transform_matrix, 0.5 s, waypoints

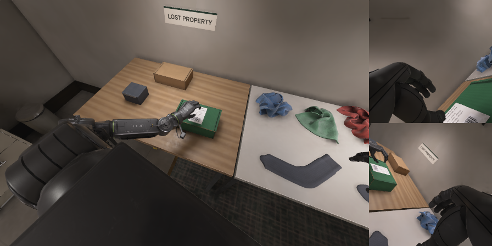R 450 -288 312, 24 29 -93, 59 71 38, 68, tips 12 -1 105, 18 80 105, 3 79 105, -11 80 102, -23 81 89. L 513 245 135, 71 -13 -69, -68 14 -72, 31, tips 13 -18 104, 18 -61 105, 3 -61 105, -11 -61 102, -23 -63 92. Base. Head 35 55. Camera 111 41 680, 47 32 -82, 57 -82 0
right matrix: -0.767 0.595 0.241 0.450 0.642 0.711 0.288 -0.288 -0.001 0.375 -0.927 0.312; gripper: 0.068; thumb: 0.012 -0.001 0.105; index: 0.018 0.080 0.105; middle: 0.003 0.079 0.105; ring: -0.011 0.080 0.102; little: -0.023 0.081 0.089
left matrix: -0.193 -0.677 0.711 0.513 -0.981 0.143 -0.130 0.245 -0.013 -0.722 -0.691 0.135; gripper: 0.031; thumb: 0.013 -0.018 0.104; index: 0.018 -0.061 0.105; middle: 0.003 -0.061 0.105; ring: -0.011 -0.061 0.102; little: -0.023 -0.063 0.092
base: 0.000 0.000 0.000
head: 0.604 0.966

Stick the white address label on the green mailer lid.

right matrix: -0.767 0.595 0.241 0.450 0.642 0.711 0.288 -0.288 0.000 0.376 -0.927 0.312; gripper: 0.067; middle: 0.003 0.080 0.105
left matrix: -0.690 -0.664 0.288 0.554 -0.724 0.636 -0.268 0.254 -0.005 -0.393 -0.919 0.122; gripper: 0.036; thumb: 0.013 -0.015 0.104; index: 0.018 -0.063 0.105; middle: 0.003 -0.064 0.105; ring: -0.011 -0.064 0.102; little: -0.023 -0.066 0.092
